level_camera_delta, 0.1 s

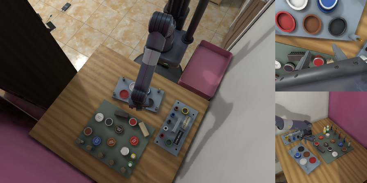R 15 1032 277, 0 100 0, 100 0 4, 66. Base. Camera 1116, 1 94 34, 100 -1 0

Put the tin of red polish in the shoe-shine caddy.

R485503463500483500500 B500500500
